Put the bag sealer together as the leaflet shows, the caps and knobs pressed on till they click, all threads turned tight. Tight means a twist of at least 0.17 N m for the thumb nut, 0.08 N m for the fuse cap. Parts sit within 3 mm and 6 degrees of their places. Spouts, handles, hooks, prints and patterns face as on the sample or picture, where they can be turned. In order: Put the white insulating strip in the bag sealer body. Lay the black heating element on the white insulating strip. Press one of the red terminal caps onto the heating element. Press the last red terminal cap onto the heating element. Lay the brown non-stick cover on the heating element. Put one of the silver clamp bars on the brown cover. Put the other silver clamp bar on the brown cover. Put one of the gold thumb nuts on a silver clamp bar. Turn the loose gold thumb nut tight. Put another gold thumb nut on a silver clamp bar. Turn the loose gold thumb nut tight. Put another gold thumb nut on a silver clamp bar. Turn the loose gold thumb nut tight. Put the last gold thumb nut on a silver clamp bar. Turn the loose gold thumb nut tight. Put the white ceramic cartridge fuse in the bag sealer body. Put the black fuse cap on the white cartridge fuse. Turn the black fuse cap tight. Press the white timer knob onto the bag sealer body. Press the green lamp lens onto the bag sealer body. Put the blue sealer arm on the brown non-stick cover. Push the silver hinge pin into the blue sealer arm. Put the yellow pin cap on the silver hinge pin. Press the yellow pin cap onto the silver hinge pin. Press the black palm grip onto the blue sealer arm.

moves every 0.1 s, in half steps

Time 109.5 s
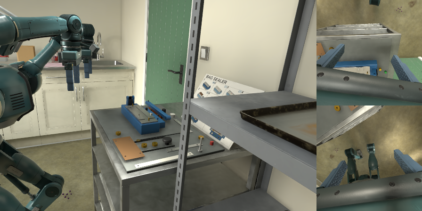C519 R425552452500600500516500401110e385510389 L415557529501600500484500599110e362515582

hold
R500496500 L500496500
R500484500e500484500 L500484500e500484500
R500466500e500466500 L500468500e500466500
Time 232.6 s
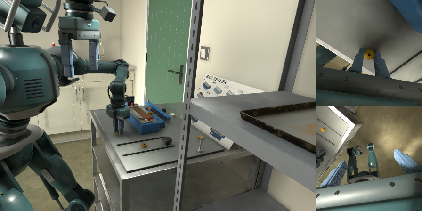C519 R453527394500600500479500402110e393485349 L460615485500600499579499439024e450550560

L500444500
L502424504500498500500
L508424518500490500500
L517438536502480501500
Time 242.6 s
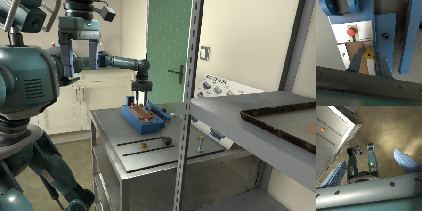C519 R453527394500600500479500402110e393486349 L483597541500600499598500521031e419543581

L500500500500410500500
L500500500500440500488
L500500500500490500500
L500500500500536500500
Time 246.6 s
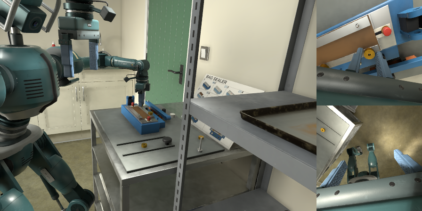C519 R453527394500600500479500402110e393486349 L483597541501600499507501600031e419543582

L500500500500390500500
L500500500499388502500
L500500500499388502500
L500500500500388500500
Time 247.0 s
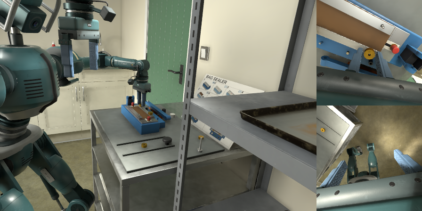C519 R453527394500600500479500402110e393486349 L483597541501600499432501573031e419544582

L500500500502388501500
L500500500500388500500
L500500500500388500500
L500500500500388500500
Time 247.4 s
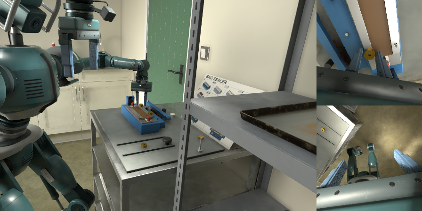C519 R453527394500600500479500402110e393486349 L483597541501600499400501498031e419544582

L500500500500388500500
L500500500500388500500
L500500500500388500500
L500500500500388500500
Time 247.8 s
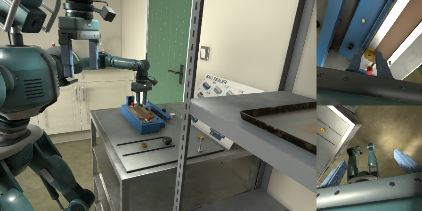C519 R453527394500600500479500402110e393486349 L483597541501600500434500425031e419544582

L500500500500388500500
L500500500500388500500
L500500500500388500500
L500500500499388502500
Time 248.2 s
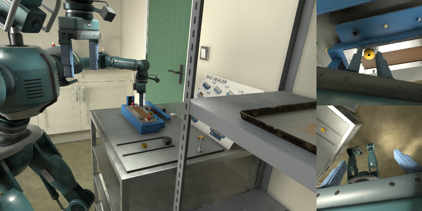C519 R453527394500600500479500402110e393486349 L483597541501600500512500401031e419544582

L500500500499388502500
L500500500502388501500
L500500500502388501500
L500500500500386500500
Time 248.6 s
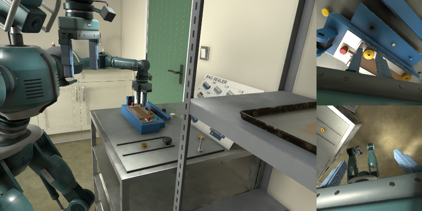C519 R453527394500600500479500402110e393486349 L483597541500600500582500442031e419544581

L500500500500388500500
L500500500500388500500e500494503
L500500500500388500500
L500500500500392500500
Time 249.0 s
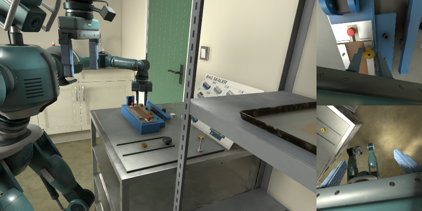C519 R453527394500600500479500402110e393485349 L483597541501600499598500522031e419543581

L500500500499412502500
L500500500499440502488
L500500500500488500500
L500500500500536500500
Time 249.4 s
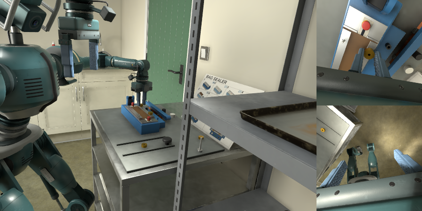C519 R453527394500600500479500402110e393485349 L483597541500600499580501560024e419544581

L500500500500576500500
L500500500500600500500
L500500500501610498494
L500500500501612498500
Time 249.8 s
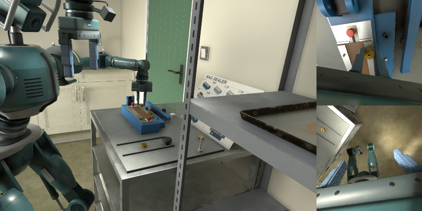C519 R453527394500600500479500402110e393485349 L483597541500600499600500497022e419544581

L500500500500612500500
L500500500498614499500
L500500500498612499500
L500500500500612500500
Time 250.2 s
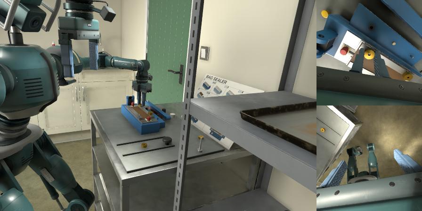C519 R453527394500600500479500402110e393485349 L483598541500600500565500424022e419544581

L500500500500612500500
L501500498498614499500
L501500498498614499500
L501500498498612499500
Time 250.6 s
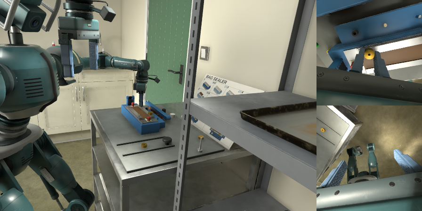C519 R453527394500600500479500402110e393485349 L483598541500600500487500401022e419544581

L501500498498612499500
L501500498498612499500
L501500498498612499500
L501500498500612500500
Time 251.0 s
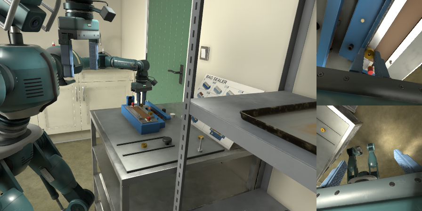C519 R453527394500600500479500402110e393485349 L483598541501600500418501443022e419544582

L501500498500612500500
L501500498498612499500
L501500498497612500500
L501500498500612500500
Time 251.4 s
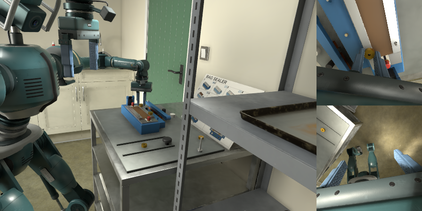C519 R453527394500600500479500402110e393485349 L483598541501600499402501522022e419544582

Re500502500 L501500498500612500500e500492500
L501500498500612500500
L501500498500620500500
L501500498500616500500
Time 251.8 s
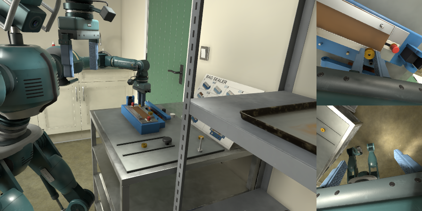C519 R453527394500600500479500402110e393485349 L483598541501600500450501587022e419543582

L500500497500614500500
L500500500500608500500
L500500500499588502500
L500500500499564502500
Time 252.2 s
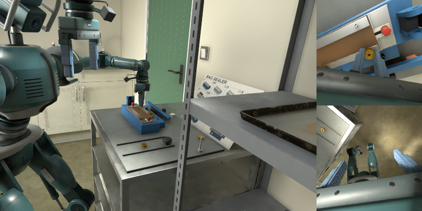C519 R453527394500600500479500402110e393485349 L483598541500600499525500597022e419543581

L500500500500536500500
hold
hold
L500500500498476499510
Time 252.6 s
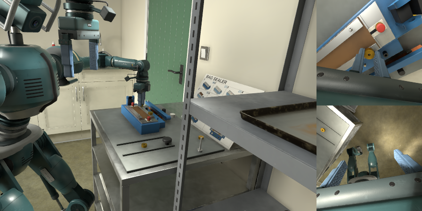C519 R453527394500600500479500402110e393485349 L483598541500600499540500592022e419544581

L500500500498448499509
L500500500500420500500
L500500500502400501500
L500500500500390500500
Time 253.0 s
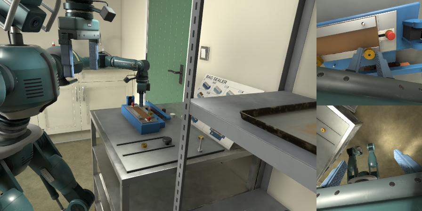C519 R453527394500600500479500402110e393485349 L483598541500600499486501599031e419544581

L500500500500388500500
L500500500500390500500
L501500498500388500500
L500500500500388500500
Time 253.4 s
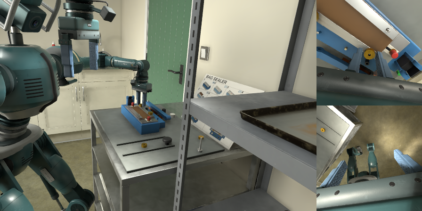C519 R453527394500600500479500402110e393485349 L483598541501600499418501557031e419544581

L500500500500388500500
L500500500500388500500
L500500500500386500500
L500500500500388500500
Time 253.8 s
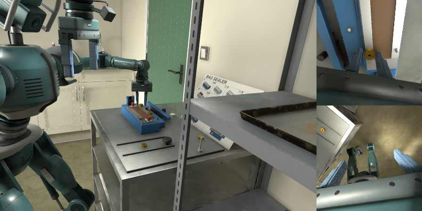C519 R453527394500600500479500402110e393485349 L483598541501600500403501477031e419544581

L500500500500388500500
L500500500500390500500
L500500500500388500500
L500500500500388500500
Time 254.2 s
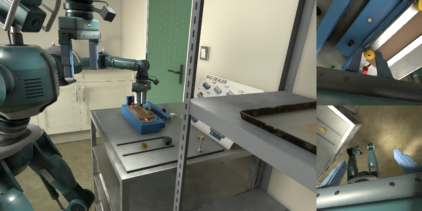C519 R453527394500600500479500402110e393485349 L483598541501600500452500412031e419544581

L500500500500388500500
L500500500500388500500
L500500500500388500500
L500500500499390502500
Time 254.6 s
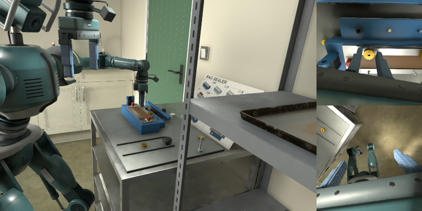C519 R453527394500600500479500402110e393485349 L483598541501600500533499405031e419544581

L500500500499388502500
L500500500502388501500
L500500500502386501500
L500500500500386500500
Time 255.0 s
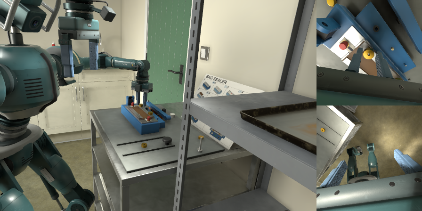C519 R453527394500600500479500402110e393485349 L483598541500600499592500461031e419545581

L499500502500388500500
L497500500500388500500
L500500500500390500500e500494503
L501500498500412500500
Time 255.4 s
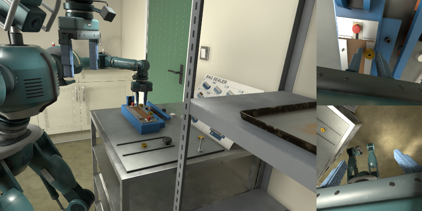C519 R453527394500600500479500402110e393485349 L483598541500600499591500541031e419544582

L501500498500440500488
L500502500500488500500
L500500500500536500500
L500500500500576500492
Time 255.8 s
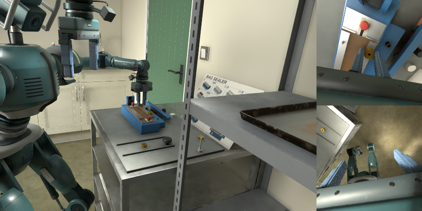C519 R453527394500600500479500402110e393485349 L483598541501600499585500552024e419544581

L500500500500600500500
L500500500500610500500
L500500500500612500504
L500500500500612500500
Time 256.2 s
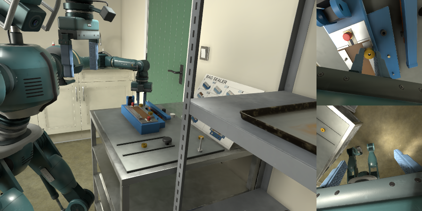C519 R453527394500600500479500402110e393485349 L483598541500600499597500478024e419544581

L502500501500614500500
L502500501500614500500
L502500501500612500500
L502500501500610500500
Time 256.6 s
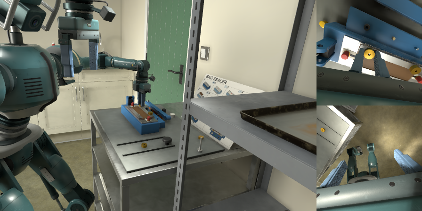C519 R453527394500600500479500402110e393485349 L483598541500600500548500412024e419544581

L503500500498612499500
L503500500498612499500
L503500500498612499500
L501500498500612497500
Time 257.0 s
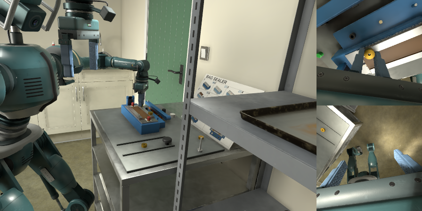C519 R453527394500600500479500402110e393485349 L483598541500600500468500405024e419544581

L501500498500614497500
L501500498498612499500
L501500498500610500500
L501500498500612500500
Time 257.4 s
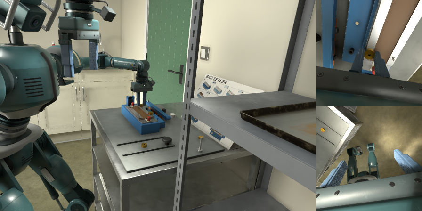C519 R453527394500600500479500402110e393485349 L483598541501600499408501460023e419544581

L500500500500614500500
L500500500500612500500
L500500500500612500500
L500500500500612500500
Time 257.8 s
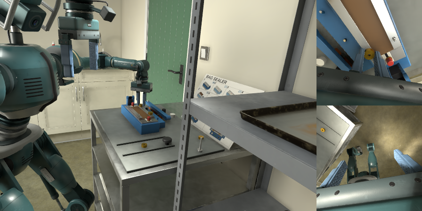C519 R453527394500600500479500402110e393485349 L483598541501600499409501542022e419544581

L500500500500612500500e500498503
L500500500500612500500
L501500498500610500500
L501500498500612500500
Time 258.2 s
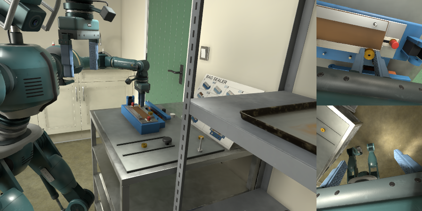C519 R453527394500600500479500402110e393485349 L483598541501600499470501595022e419544581

L501500498498610499500
L501500498500588500500
L501500498500564500500
L501500498500536500500
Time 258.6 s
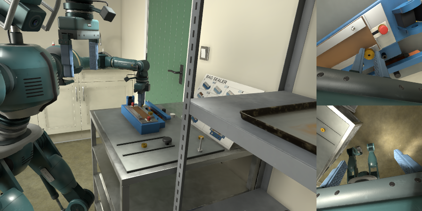C519 R453527394500600500479500402110e393485349 L483598541500600499535500594022e419544581

hold
hold
L501500498498476499510
L501500498500448500509
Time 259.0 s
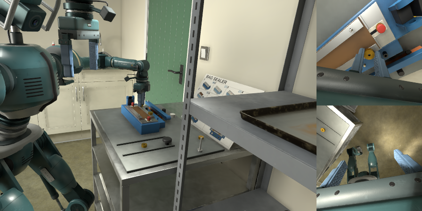C519 R453527394500600500479500402110e393485349 L483598541501600499534501594028e419544581

L500500500499420502500
L500500500500400500500
L499500502500390500500
L500500500500386500500
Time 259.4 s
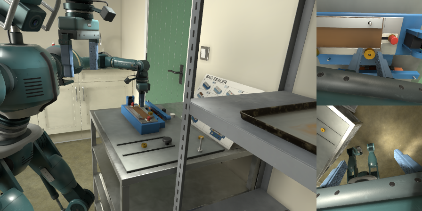C519 R453527394500600500479500402110e393485349 L483598541501600499467501594031e419544582

L500500500500386500500
L500500500500388500500
L500500500500390500500
L500500500499388502500
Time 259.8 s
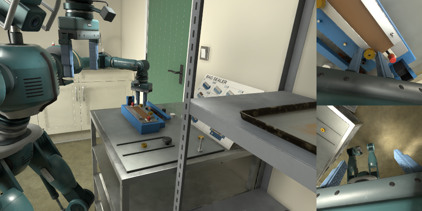C519 R453527394500600500479500402110e393485349 L483598541501600499408501538031e419545582

L500500500499388502500
L500500500500386500500
L500500500502388501500
L500500500500388500500
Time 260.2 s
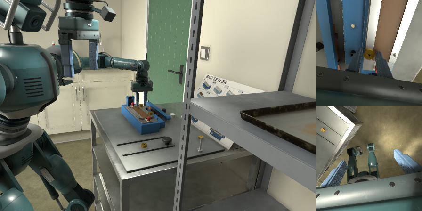C519 R453527394500600500479500402110e393485349 L483598541500600499410500457031e419545581

L500500500500388500500
L500500500500386500500
L500500500500388500500
L500500500502388501500
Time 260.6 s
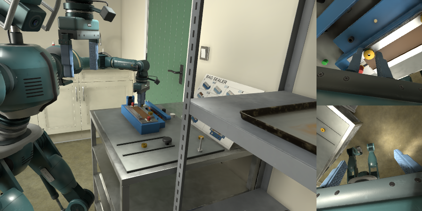C519 R453527394500600500479500402110e393485349 L483598541501600499471499404031e419545581

L500500500502388501500
L500500500500386500500
L500500500500388500500
L500500500500390500500
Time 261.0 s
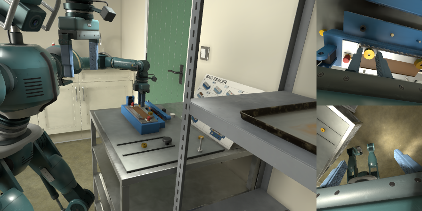C519 R453527394500600500479500402110e393485349 L483598541500600499552499414031e419545581

L500500500500388500500
L500500500500388500500
L500500500500388500500
L500500500500388500500
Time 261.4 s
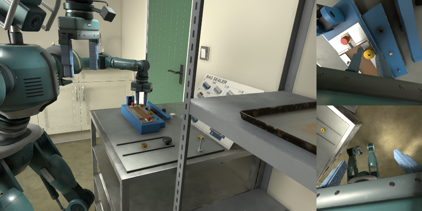C519 R453527394500600500479500402110e393485349 L483598541500600499598499481031e419545581

L500500500500388500500
L500500500499392502500
L500500500499412502500
L500500500502440501469
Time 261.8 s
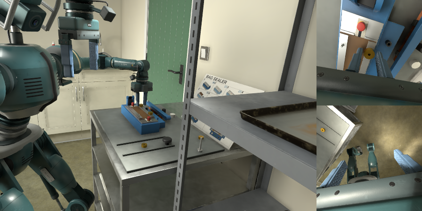C519 R453527394500600500479500402110e393485349 L483598541500600499584501554031e419545581

L500500500502488501500
L500500500500536500500
L500500500498576499500
L500500500498600499500e502494501
